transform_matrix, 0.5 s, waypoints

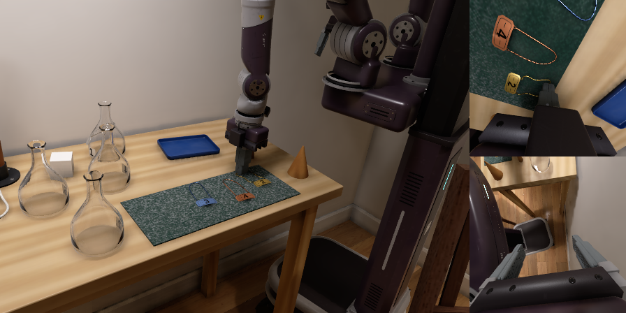R 266 -107 226, 1 42 -91, 99 -12 -5, 94. L 183 427 12, 2 0 -100, 100 0 2, 0. Base. Camera -332 1117 477, 55 -70 -45, -75 -65 10
right matrix: 0.133 0.991 0.010 0.266 0.899 -0.125 0.420 -0.107 0.417 -0.047 -0.908 0.226; gripper: 0.094
left matrix: -0.001 1.000 0.022 0.183 1.000 0.001 0.003 0.427 0.003 0.022 -1.000 0.012; gripper: 0.000
base: 0.000 0.000 0.000

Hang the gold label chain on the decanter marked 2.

right matrix: 0.133 0.991 0.010 0.266 0.899 -0.125 0.421 -0.107 0.418 -0.047 -0.907 0.226
left matrix: 0.014 0.998 0.058 0.166 0.991 -0.022 0.130 0.429 0.131 0.055 -0.990 0.054
